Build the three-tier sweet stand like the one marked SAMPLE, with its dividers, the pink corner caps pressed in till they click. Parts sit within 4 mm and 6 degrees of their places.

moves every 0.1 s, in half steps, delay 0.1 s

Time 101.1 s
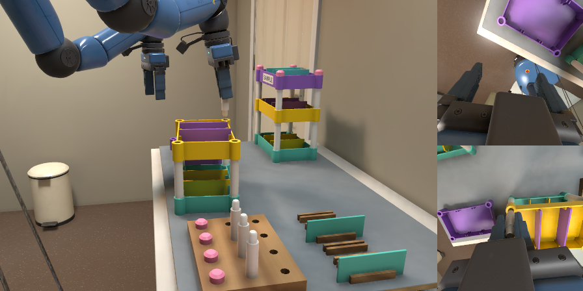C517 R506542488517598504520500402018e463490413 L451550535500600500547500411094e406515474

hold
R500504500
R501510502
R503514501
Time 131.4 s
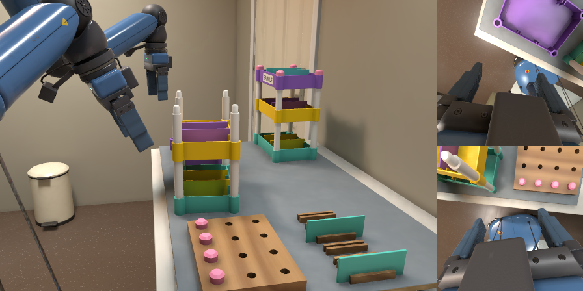C517 R463548407538591517541500409094e422520324 L457550531499600500540500408094e407515474

B479513459
B486508472
hold
hold
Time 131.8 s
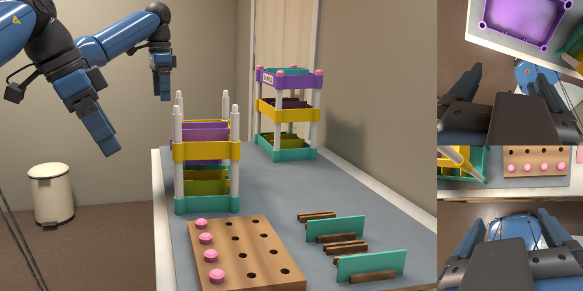C517 R455547402541590514535500406094e409520322 L458549526500600500534500406094e406515472

hold
hold
hold
hold
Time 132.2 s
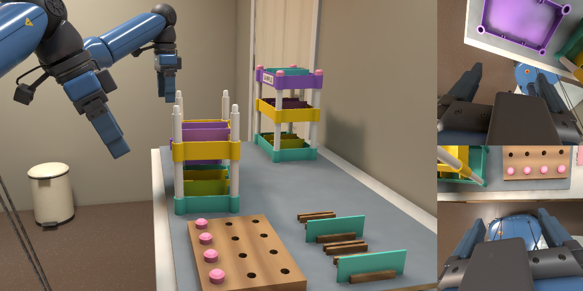C517 R459548403539591514535500406094e410520322 L461550527499600500534500406094e407515472

hold
R497498500
hold
hold
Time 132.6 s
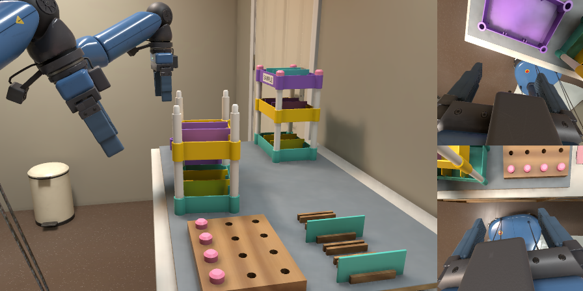C517 R457548403540591515535500406094e410520322 L459549527500600500534500406094e407515472

L512518516502502496460
L520534535503504490460
L531550552505506481460
L539562566508510471500
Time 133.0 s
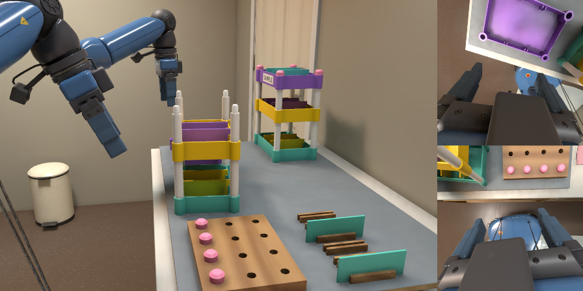C517 R457548403540591515535500406094e410520322 L464557533507600501531499405094e407514475

L544570569510512467500
L546570568511510466460
L545570567511510466460
L541570562509510470500
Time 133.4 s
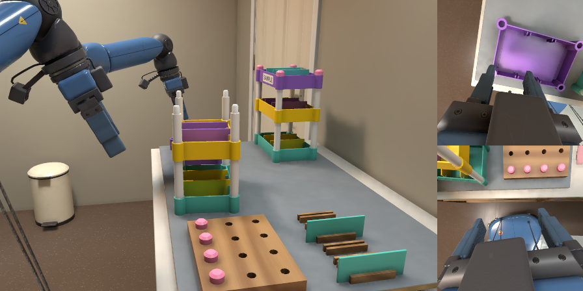C517 R457548403540591515535500406094e410520322 L474572548531595506523499403037e407512481

L529560546507506479500
L518544529506504488500
L508522514503502495500
hold
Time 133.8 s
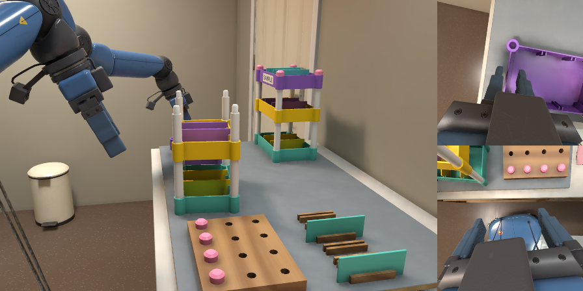C517 R457548403540591514535500406094e410520322 L479583555541591508519500402026e410508487

hold
hold
L500500500
hold
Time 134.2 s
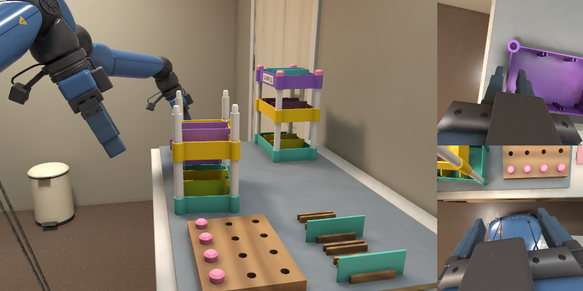C517 R457548403540591515535500406094e410520322 L479582555541591508519500402026e410508487

L500512500
L498534501
L498542501
L498538501
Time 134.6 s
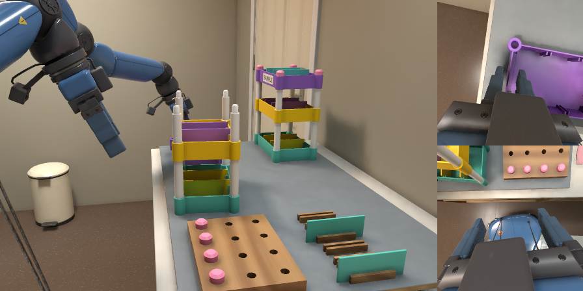C517 R457548403540591515535500406094e410520322 L478588555541591508519500402026e411506490

L498524501
L497510500
hold
hold
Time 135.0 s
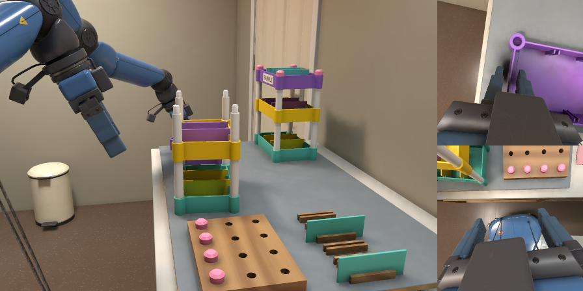C517 R457548403540591515535500406094e410520322 L478592555541591508519500402026e412505491

L500498500500500500474
hold
hold
L500500500
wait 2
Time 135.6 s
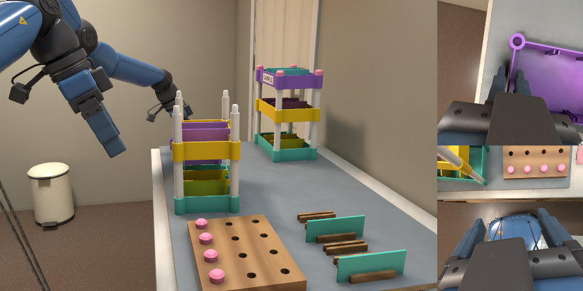C517 R457548403540591514535500406094e410520322 L478592555541591508519500402003e412505491

hold
hold
L500488500
L500470500
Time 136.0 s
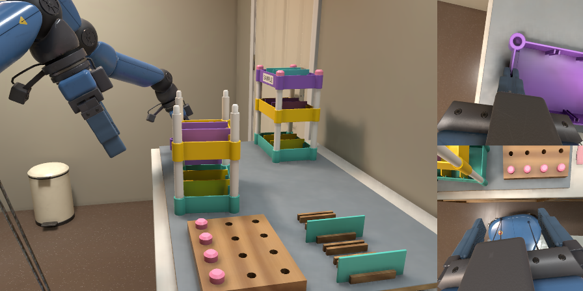C517 R457548403540591514535500406094e410520322 L478590556541591508519500402002e412505491

L500446500
L500420503
L498402501500502500500
L500394497
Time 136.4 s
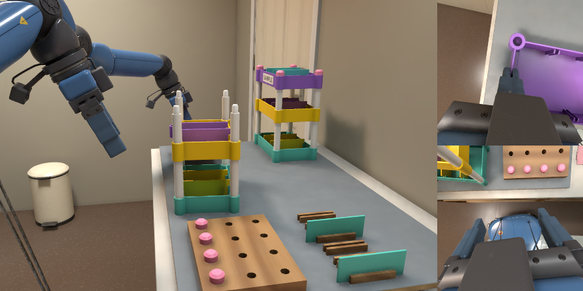C517 R457548403540591514535500406094e410520322 L478575556541591509518501402002e409509486

L502392493499502498500
L504392489499502498500
L505394481497504500500
L508394471
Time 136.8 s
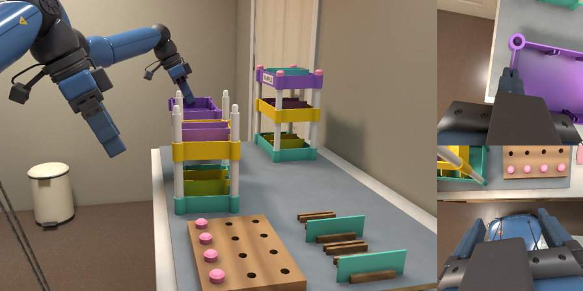C517 R457548403540591514535500406094e410520322 L479552554541591508516501401002e408510484

L510396461500504500500
L510402451500504500500
L513412439497504500500
L516422426
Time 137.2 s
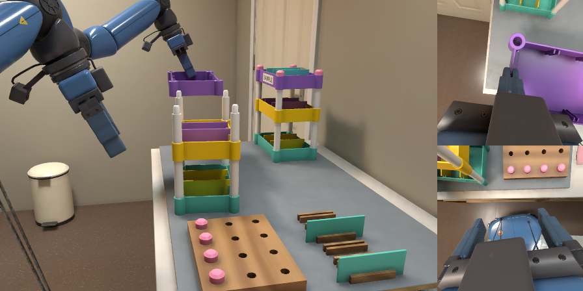C517 R457548403540591514535500406094e410520322 L481528541541591507514501401002e411510483

L520434416497504500500
L521450404
L522468399499504498500
L523484393
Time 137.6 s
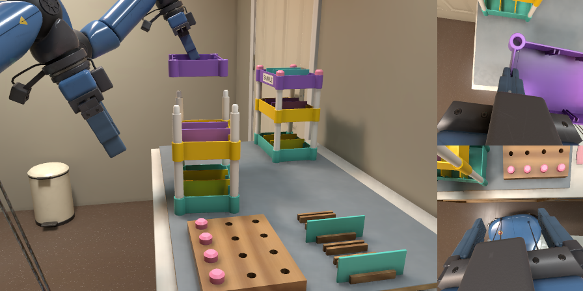C517 R457548403540591514535500406094e410520322 L485520523542591506512501401002e413512475

L524498392497504500500
L521510394
L521522397498504501500
L519534401
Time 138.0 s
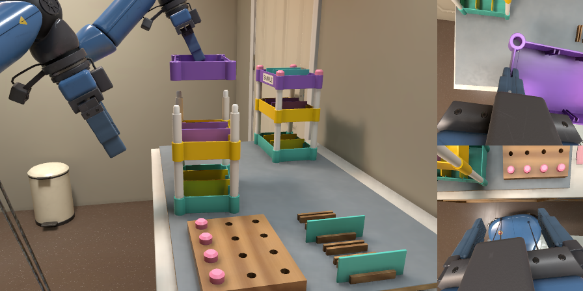C517 R457548403540591514535500406094e410520322 L490522500541591505510501401002e411516464

L516536416497502500500
L511532443
L507522469
L501510489
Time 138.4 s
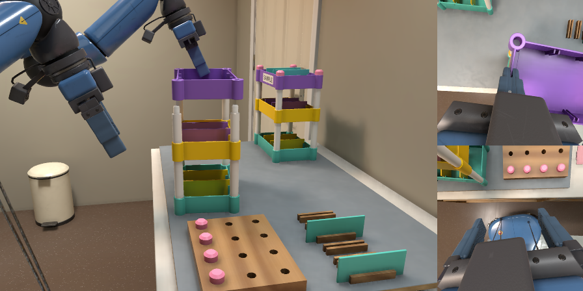C517 R457548403540591515535500406094e410520322 L493529487541591505509501400002e407519457

hold
hold
hold
L499498498
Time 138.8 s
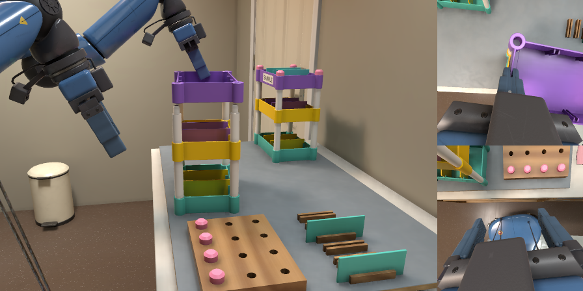C517 R457548403540591514535500406094e410520322 L493529487541591504509501400002e407519457

hold
L498498497497502500500
hold
hold
hold
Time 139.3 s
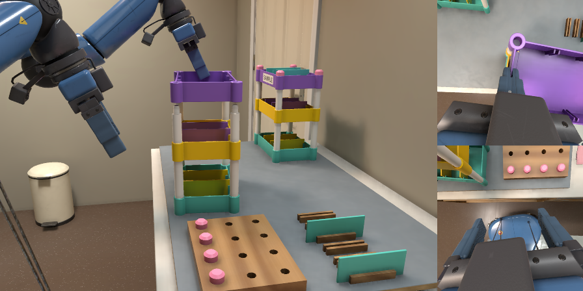C517 R457548403540591514535500406094e410520322 L492529486541591503508500400002e406519457

L498502501
L496506501
L496512501
L497514500
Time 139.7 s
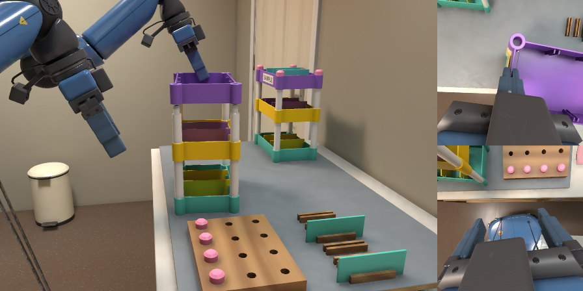C517 R457548403540591514535500406094e410520322 L492531487541591503508500400002e405519457

L499510498
hold
hold
hold
L500504500499500498508
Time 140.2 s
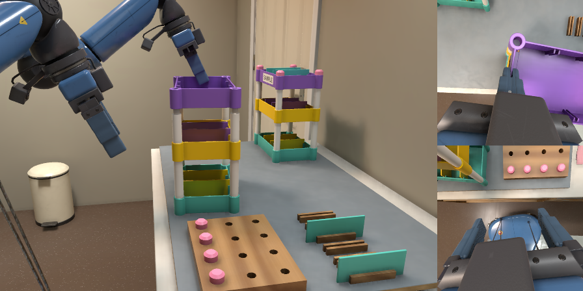C517 R457548403540591514535500406094e410520322 L492532487541591503508500400002e405520456

L500508500
L497508500
L499504498
L500502500
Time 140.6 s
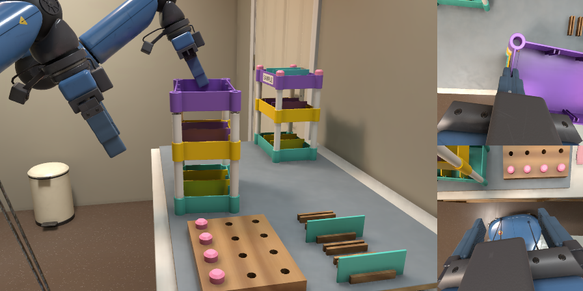C517 R457548403540591514535500406094e410520322 L492534487542591504508500400003e403520456

hold
L500500500
hold
L499500498
L499500498
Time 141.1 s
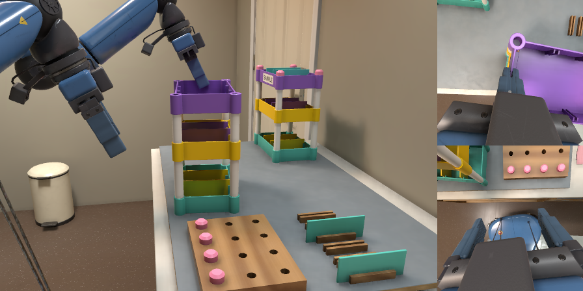C517 R457548403540591514535500406094e410520322 L492535487542591503508500400003e403520456

hold
L500500500
L500502500
hold
hold
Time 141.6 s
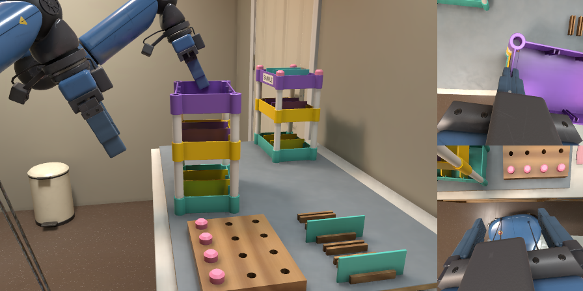C517 R457548403540591514535500406094e410520322 L492535487542591503508500400003e403520456

L499500498
hold
hold
L500500500500500500509
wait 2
L500500500501500502523
hold
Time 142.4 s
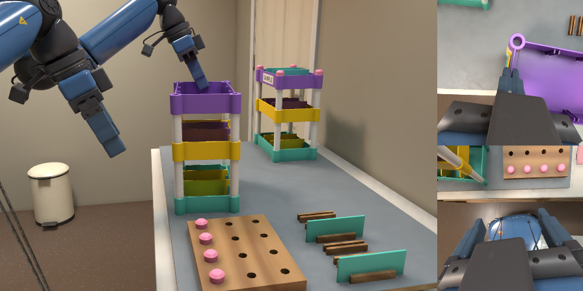C517 R457548403540591515535500406094e410520322 L492536487541591504508500400014e403520456

hold
hold
hold
hold
R524506501500500500460 L499476498
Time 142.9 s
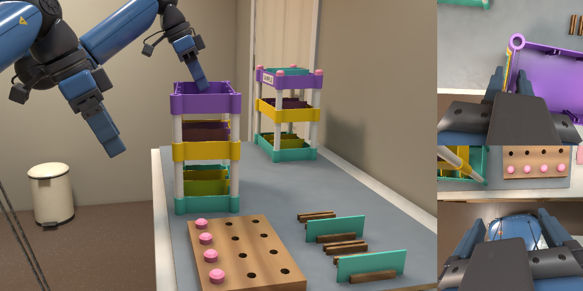C517 R458548403540591515535500406094e410520322 L492535487541591504508500400026e403520456

R551514503500502500460 L498454501
R576520503500504500460 L497448505
R592526504 L491456512
R603528505500504500460 L472476532500502503500
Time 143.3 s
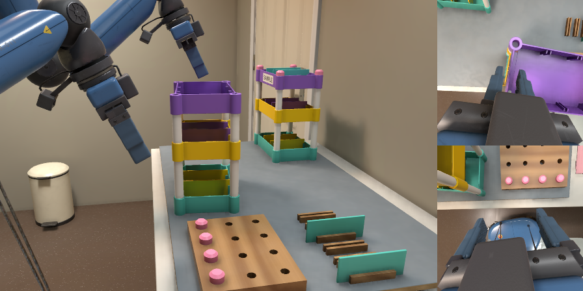C517 R472553404539591514533500406074e409522331 L491526488541591504508500400026e407518458

R603528505502506499460 L447498552499506506500
R603528505500506497462 L424520549499508508500
R603530505499506498500 L410538538499510508500
R603530505500506500500 L411556516500510510500
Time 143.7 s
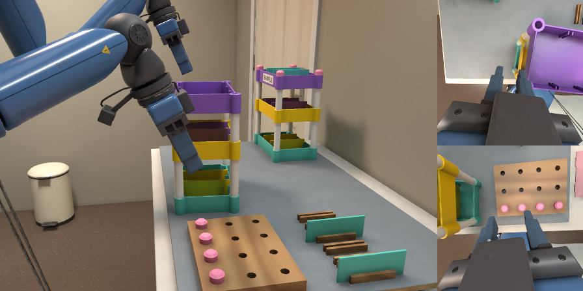C517 R496559405540591512529500404034e416523343 L476529498537593501502500400026e400520459

R602528504502506499500 L422570501500510510500
R604530502500506497500 L441584490502508509500
R603532505500506500500 L462592487501506507540
R603532505500506500500 L478578492499504506540
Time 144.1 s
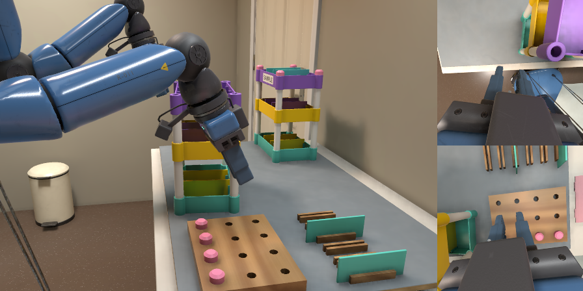C517 R521567406540591510524500403022e430522353 L461549496530595498496500400026e387523451

R603532505 L492554499500502503540
R602532507499504498500 L497528500501502502540
R600532508500506500500 L500508500501500502540
R599534506500506500500 L500500500500500500540
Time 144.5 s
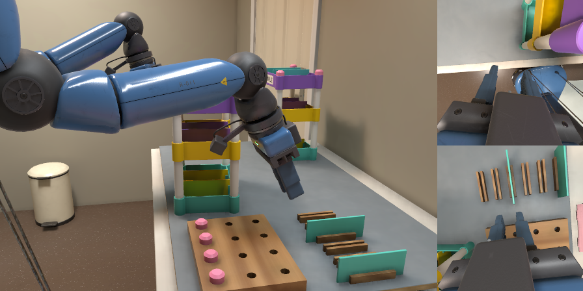C517 R541574407541591509521500402022e448516362 L461555496529596498495500400057e385523449

R593536506 L500498500500500500537
R572532504
R547526504502502499500
R521514504
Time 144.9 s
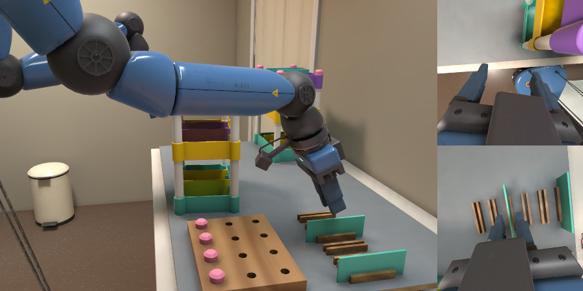C517 R558582407541591508519500402022e464507368 L461555496529596498495500400094e385523449

hold
hold
hold
R498500501
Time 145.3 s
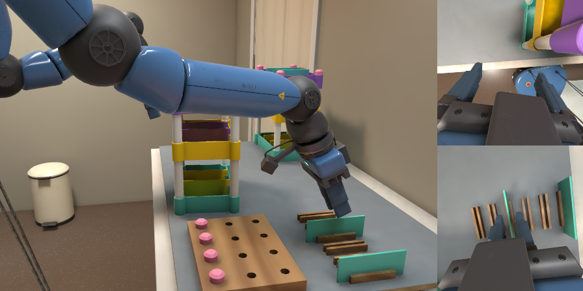C517 R558581408541591508519500402022e465506368 L461554496529596498495500400094e385523449

hold
hold
R500500500
hold
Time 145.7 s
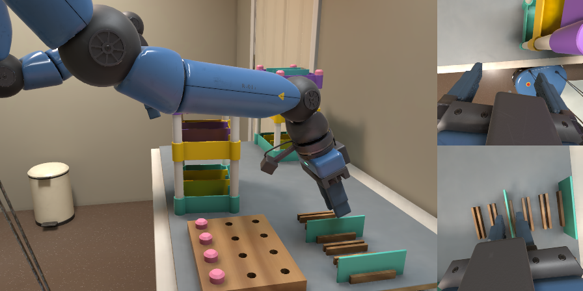C517 R558582408541591508519500402022e465506368 L461555496529596498495500400094e385523449

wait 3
R498498501
hold
hold
R499500498
hold
R500510500
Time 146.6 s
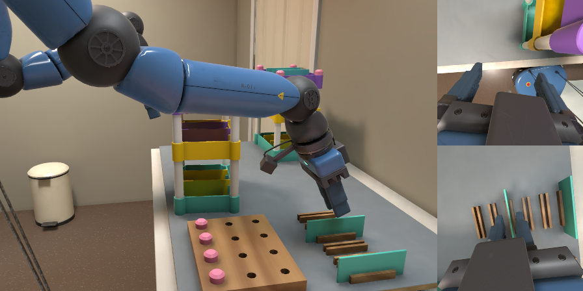C517 R558582408541591508519500402022e465506368 L461554496529596498495500400094e385523449

R498530501500498500500
R497540502
R497536502
R498522501
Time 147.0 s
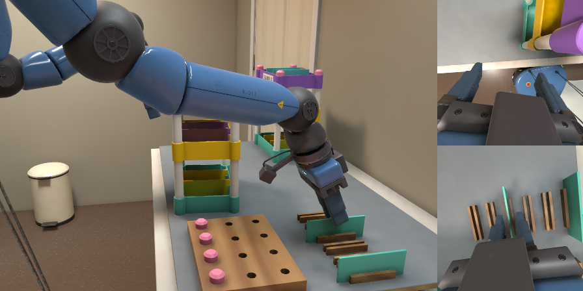C517 R557588408541591509520500402022e468504370 L461554496529596498495500400094e385523449

hold
hold
R500500500499500498478
R500500500
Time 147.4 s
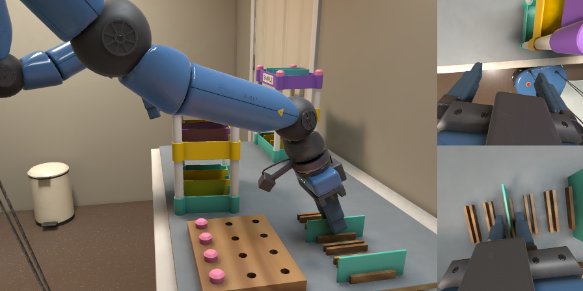C517 R557590408541591509520500402022e468503370 L461554496529596498495500400094e385523449

hold
hold
hold
hold
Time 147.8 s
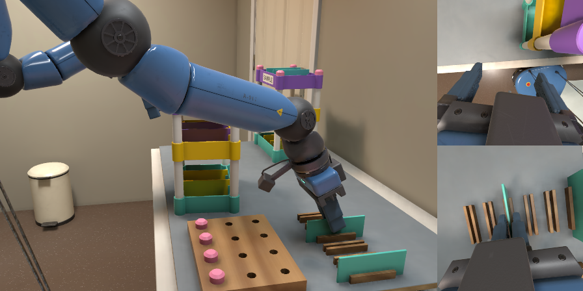C517 R557590408542590508520500402003e468503370 L461555496529596498495500400094e385523449

R499496498
R500478500
R500456500
R497428502
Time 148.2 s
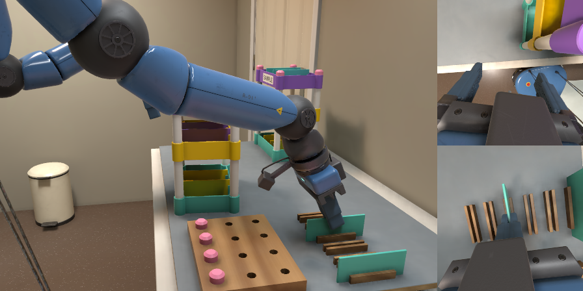C517 R557587408542591508520500402003e466505369 L461555496529596498495500400094e385523449

R497406505
R494396512500502500500
R490396520
R485398530498502501500
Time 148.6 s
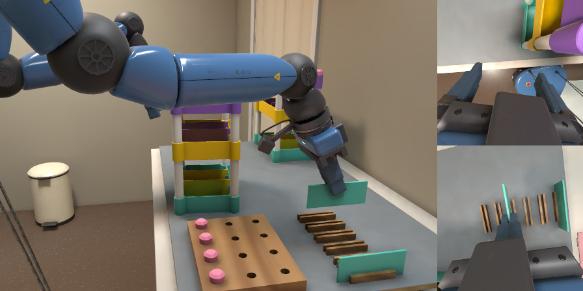C517 R556566410542590508519500402003e461509368 L461554496529596498495500400094e385523449

R480402536498504501500 L500500500
R473406544
R467410552500502500500
R460416557500504500500
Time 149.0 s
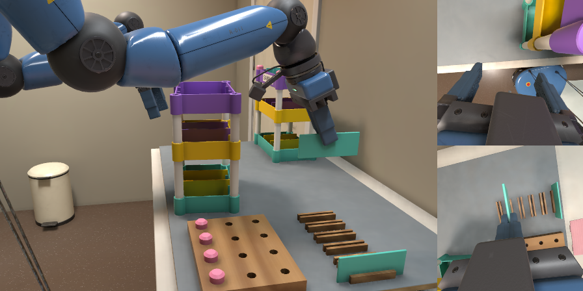C517 R551545418542591507517499401003e460507373 L461555496529596498495500400094e385523449

R456424560
R448432564501504502500
R445438566
R439446568500504500500
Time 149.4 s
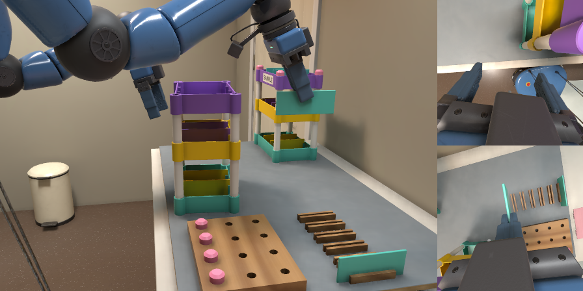C517 R539528434542591506514500401003e459505381 L461555496529596498495500400094e385523449

R435450569
R429458568498502501500
R425464566498504501500
R422470566
